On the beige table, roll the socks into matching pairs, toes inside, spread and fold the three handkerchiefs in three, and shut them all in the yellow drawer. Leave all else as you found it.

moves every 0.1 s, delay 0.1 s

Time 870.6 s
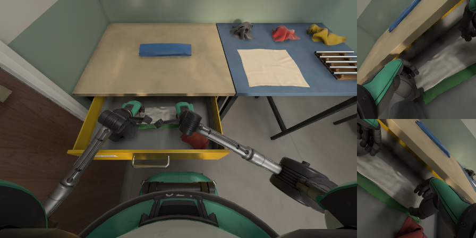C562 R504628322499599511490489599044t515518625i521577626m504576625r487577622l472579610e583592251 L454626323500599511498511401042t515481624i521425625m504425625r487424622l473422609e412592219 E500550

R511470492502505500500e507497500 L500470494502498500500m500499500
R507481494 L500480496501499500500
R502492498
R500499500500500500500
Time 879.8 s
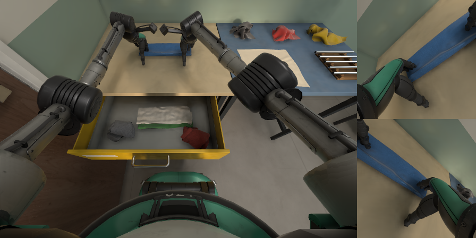C562 R510601399500600501500499600096t516488623i521606624m504606625r487607622l472604602e544548296 L454599401500600501500501400096t515512623i521396625m504394625r487394621l472395602e439558293 E500550

hold
hold
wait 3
R500502499 L500502499
R500503498m501499500r500499500e506501501 L500502498t500499500i500499499
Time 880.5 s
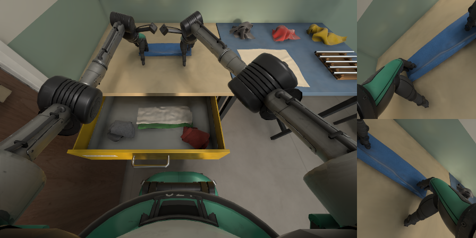C562 R510601399500600501500499600096t515488623i521606624m504606625r487607622l472604602e544548296 L454599401500600501500501400096t515512623i521396625m504394625r487394621l472395602e439558293 E500550

R500503495e510504500 L499502495m500500501
R500503493t500501500i500499500m501497500r500498500l500499501e513508499 L499502493i500499500m500502501r500501500l500501501
R500502491m500495500 L499502491m500504501
R501502489t500502501i500498501m500493501r500498500l500498501 L500502490t500498501i500499500m500506501r500502500l500502501
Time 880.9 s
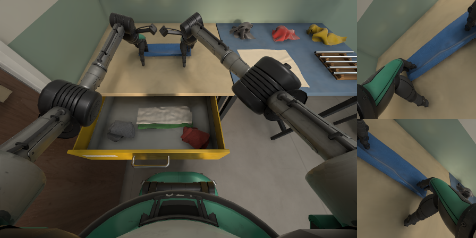C562 R509602397500600501500499600096t515488623i521605624m504608625r487606622l472604602e548550296 L454600399500600501500501400096t515511623i521398625m504392625r487394621l472396602e438560292 E500550

R501502488m500493501 L500502489m501508501
R500502487t499503501i500497501m500492501r500498500l500499501 L500502488t500497501i500502501m501509501r500503500l500502501
R500503487t499503501m500492501 L500502487m500509500
R500503486t500503501i500497500m500495501r500498500l500501500 L499502486t500498500i500501500m500505500r500503500l500499500
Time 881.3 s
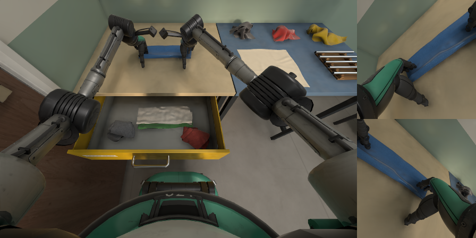C562 R509602393500600502500498600096t515491624i521603625m504603625r487604622l472602603e554554295 L455600395500600501500501400096t515509624i521398625m504395625r488396621l472398603e435565289 E500550

R501503485m500497501r500498500l500498501 L499502486t500497501m500501500r500504500l500502501
R501503484t500502500i500498500l500498501 L499502485t500493502i500502501m500501501r500505500l501505502
R501503483t500502501r500493500l500494503 L499502484t500498500i500501500r500503500l500501501
R500504483t500504501i500497501m500496500 L500502484t500495501i500503501m500504501r500503500l500501501
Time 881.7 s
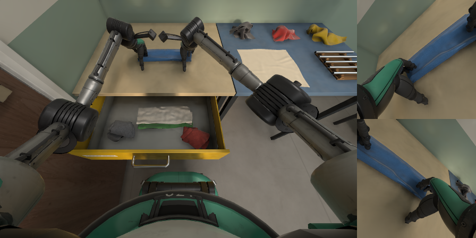C562 R510601388500600502500498600091t515494625i521600625m504602625r487601622l472601604e560559293 L454600389500600501500501400093t515506625i521399625m504397625r488401621l473402606e431570285 E500550

R500503488r500494500l500496502 L500502489
Rr500498500 Lm500504500
R501504499t501500500
hold
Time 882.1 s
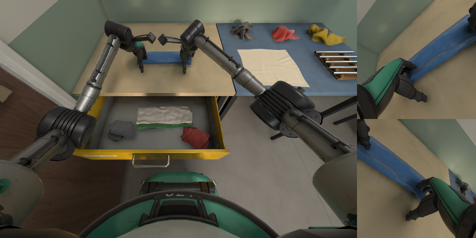C562 R509601383500600501500499600084t514499626i521598626m504599625r487594622l472595607e563561292 L454600385500600501500501400086t515501626i521401626m504399625r488404621l473404606e429573282 E500550

R501504499499500500500 L500502499
R501503498 L500502497
R501503496498500500500 L499502496498500500500
R500503494 L499501494
R500502492498500500500 L499501493498500500500
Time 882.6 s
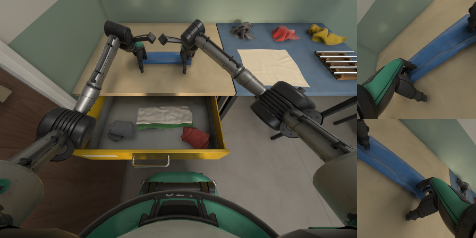C562 R510601383500600500500500600084t515500626i521598626m504599625r487594622l472595607e564561292 L454600384500600501500501400086t515501626i521401626m504399625r488404621l473404606e429573282 E500550

R500502490 L500501490
R500503487 L500501488t500505498i500499499m500503500r500501500l500499500
R501503484 L500501485t500502498i500502499m500506500l500501500
R501503482 L499501483r500503500l500502501
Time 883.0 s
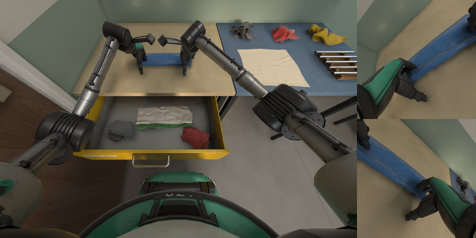C562 R509601379500600500500500600084t515499626i521598626m504599625r487594622l472595607e566563290 L455599380500600500500500400086t515501626i521401626m504399625r488404621l473403606e427575279 E500550

R501503480 L500501480t500497500i500504500m500506501
R501503477 L500501479t500495500i500505500m500506501r500503500l499501500
R500503475 L499501477i500505500
R500503474e514506492 L499501475t500495500i500504500m500505500r500503500l500502501
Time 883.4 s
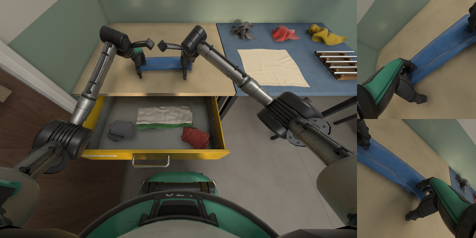C562 R510601371500600500500500600085t515499626i521598626m504600625r487594622l472595607e571566288 L455599373500600500500500400080t515500624i521405626m504405625r488407621l473406607e424579274 E500550

R500503474 L499501474t500498500i500501500m500501500r500504500l500503501
R501503473 L500501474499499499500t500494500i500502500m500502500r500505500l500504502
R501503473 L500501474t500498500i500504500m500505500r500502501l500502501e488507484
R501503473 L500501474t500497500i500502500m500502500r500502501l500502500
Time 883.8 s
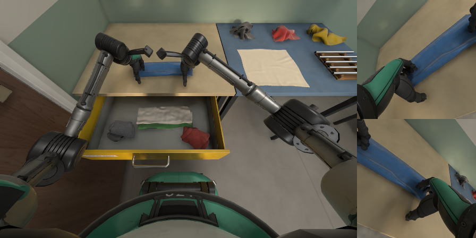C562 R510601361500600500500500600084t515499626i521598626m504600625r487594622l472595607e576569284 L455600363500600500500500400073t515495624i521409625m504407625r488411621l473410609e420583267 E500550

R500503474 L500501475i500501500m500502500r500501500l500501500
R500503475 L500501476t500497500i500504500m500505500r500503500l500502500
R501503477 L500501478t500498500
R500503478 L499501480t500497500i500505500r500503500l500503500
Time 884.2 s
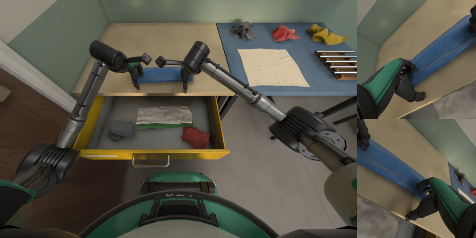C562 R510601351500600500500500600085t515499626i521598626m504600625r487594622l472595607e580572281 L455600353500600500500500400067t515492624i521412625m504410625r488414622l473412609e416585260 E500550

R500503481 L500501483m500505500
R500503484t500495499i500500499m500496501r500498500l500498501 L500501485t500496500m500501500r500504500l500504500
R501503487t500501498i500494499m500491500r500493500l501493502 L500501489t500498500i500502500m500502500r500502500l500501500
R501504490499500500500t500506499i500490500m500487501r500489500l501489502 L500501492500500500500t500499500i500501500m500500501r500503500l500503500
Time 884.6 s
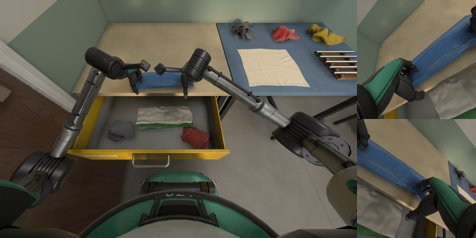C562 R510601344500600501500499600086t515498626i521598626m504600625r487594622l472595607e583574278 L455600345500600500500500400059t515489624i521416625m504415625r488417622l473416609e414587255 E500550

R500504493504500500500i500488500m500487501r500490500l500493501e507500495 L500502494504500500500t500496500i500503500m500502500r500503500l500503500
R500505494508499500500t500509499i500488500m499487501r500495500l500495500 L499503495509500500500t500498500m500502500r500501500l500501500
R500506494510499500500t500510500i500496500m500489501r500497500 L499504495512500500500t500499500i500503500m500505500
R500507494511500500500t500509500i500495500m500495500r500498500l500498500 L499504496513500500500t500498500m500501500r500502500l500501500
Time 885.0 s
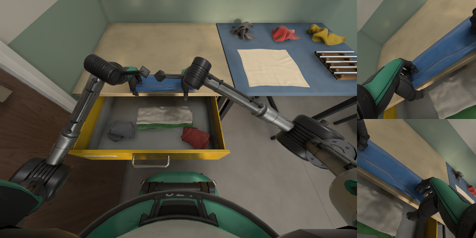C562 R510602341500600507500493600066t515505625i521585625m504588625r487583622l473584609e585574276 L455600343500600506500506400055t515486624i521418625m504415625r488420622l473419609e412588250 E500550

R500508495512500500500t500504500m500495500 L500505497512500500500t500494500i500503500m500501500l500502500
R500508496512500500500t500498500i500500499m500499500r500498500l500499500 L500506497512500500500t500499500i500502500m500503500r499500500l499500500
R500508496511500500500t500503500i500498500m500497500r500496500l500496500 L500506497513500500500t500497500i500503500m500502500r500503500l500503500
R500508496511500500500t500502500r500499500l500499500 L500506496513500500500t500503500i500502500m500502500r500499500l500499500
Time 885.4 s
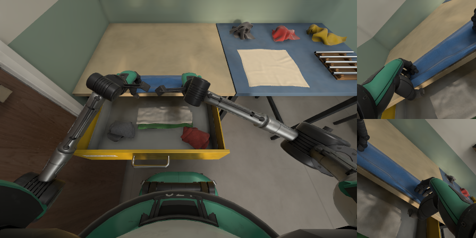C562 R510603340500597524499476597055t515512625i521581625m504584625r487581622l473582609e589577271 L455602342500597523500523403049t515483624i521420625m504417625r488422622l473419609e409589240 E500550

R500507495512500501500t500503500m500495500 L500505496512500500500t500502500m500504500
R500507495512500501500t500503500i500495500r500499500l500499500 L500505496512500500500t500501500i500503500m500503500r500500499l500501500
R500506496510500500500m500495500 L500504496510500500500t500499500m500505500r500501500l500502500
R500505496508500500500t500504500i500495500m500495500r500496500l500497500e503502496 L500503496509500500500t500496500i500502500m499500500r500504500l500504500
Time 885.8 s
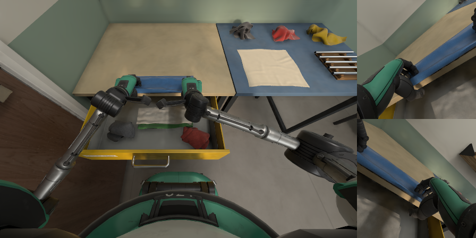C562 R510605339500591541500459591052t515515625i521581625m504584625r487579622l473581609e591579267 L455603341500592540500540408049t515485624i521421625m504419625r488421622l473419609e408590230 E500550

R500504496506500500500i500495500m500495500 L499502497507499500500t500494500i500503500m500501500l500503500
R500504495506500500500t499504500i500495500m500495500r500496500l500496500 L499502497507500500500t500496500i500505500m500504500r500504500l500504500
R500503495507500500500i500495500m500495500 L500501496507500500500
R500503495507500500500t500504500i500495500m500494500r500496500l500496500 L500501496508500500500t500497500i500506500m500505500r500503500l500503500
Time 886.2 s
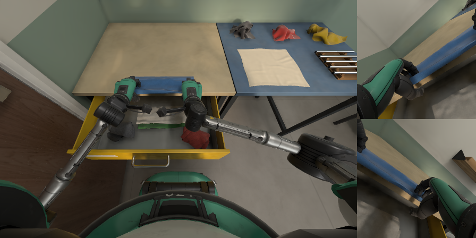C562 R510605338500586551500449586045t515519625i521578626m504580626r487575622l473577609e592580265 L455604340500586550500550414042t515480624i521424626m504421625r488425622l473424609e409591223 E500550

R500503496507500500500i500494500m500494500 L500501496508500499500m500505500
R500503496507500500500t500504500i500494500m500494500r500496500l500497500 L500502496508500500500t500496500i500505500m500505500r500504500l500503500
R500503496508500500500i500494500m500494500 L500502496508500500500m500505500e509502484
R500503495508500500500t500504499i500493499m500493499r500496500l500496500 L500502496508500500500t500497500m500501500r500505500l500505500e511502484
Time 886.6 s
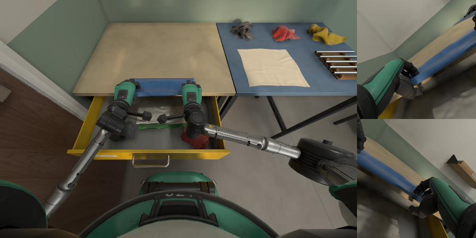C562 R510605337500580560500440580037t515523625i521574626m504576626r487572622l473573609e593581263 L455604339500580560500560420034t515477624i521428626m504427625r488429622l473427609e412592217 E500550

R500503496508500500500t500503500m500493499 L500501497508500500500t500494499i500505499m500501500r500505500l500505500e514503484
R500503496507500500500t500503499i500497499m500498499r500496500l500496500 L500502497507499500500t500498500i500503500m500504500r500501500l500502500
Rt500505499i500496499m500498499l500497500 L500501498505500500500t500497499i500504499m500502499r500503500l500503500
Rt500499500i499500500r500498500l500499500 L500501499502500500500t500496499i500504499m500502499r500503500l500503500
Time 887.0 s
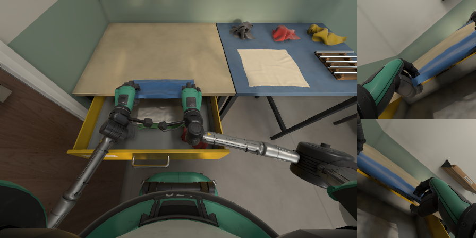C562 R510606336500573569500431573029t515527624i521570625m504571626r487568622l472569609e593582261 L455604338500573568500568427026t515472624i521432626m504430625r488434622l473432609e418593210 E500550

Rt500503500i500498500m500497500r500497499l500499500 L500501500i500505499r500504500l500504500
Lm500501500
R500502500500500500500t500504499i500497499m500497499l500499500
Rt500503499i500497499m500497499r500497500l500498500
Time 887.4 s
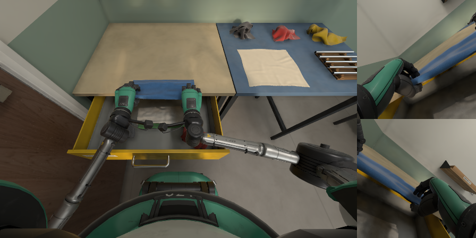C562 R510606336500572570500430572025t515530624i521569625m504570626r487567622l472567609e593582261 L455604337500572570500570428021t515469623i521434625m504432624r488436622l473435609e419593209 E500550

Rm500497499r500497500
Ri500497500
hold
R501502498 L500501499500500500500t500499500m500501500
R501503497500500500500 L500502497
R500503497501500500500 L500502496501500500500r500502500
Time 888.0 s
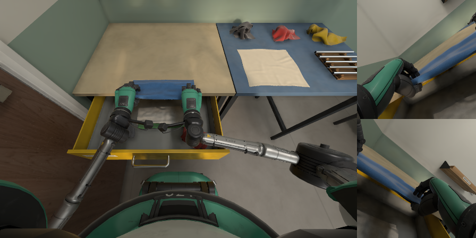C562 R510605335500571570500430571021t515533623i521568625m504569625r487566622l472565609e593582260 L455604337500572570500570428020t515468623i521434625m504433625r488436622l473436609e419593209 E500550

R500503498 L500502497r500503500l499501500
R500502499 L500501499t500499500i500504499
R500501500
R500500501 L500500501m500501500
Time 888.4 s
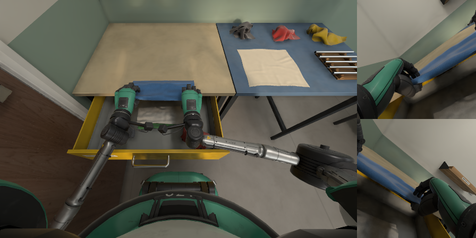C562 R510605335499570571500429570021t515533623i521568625m504569625r487566622l472565609e593583260 L455604336500571571500571429019t516467623i521434625m504433625r487436623l472436609e420593207 E500550

R500499501 L500498502
R500498502m500498500r500498500 L500497502
R501497502t500501500 L500496502r500502499l500501500
R500496502 L500496502
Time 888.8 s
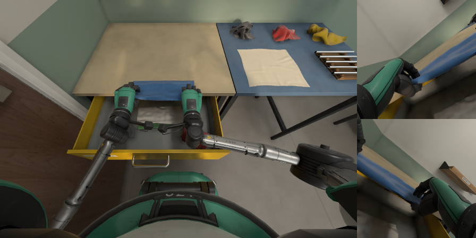C562 R510605335500571571500429571019t515533623i521566625m504568625r487564622l472565609e593582260 L455603337500571571500571429016t516467623i521437624m504434625r488438622l472437609e420593208 E500550

R500497501i500499500r500499500l500499500 L500496501t500499500i500501500
R500497501t500501500m500499500 L500497501m500501500
Ri500499500r500499500 L500497500t499503501i500497501m500500501r500501500l500501500
R500498500t500501500i500499500r500499500l500499500 L500498500t499499501i500502501m500504501r500505500l500505500
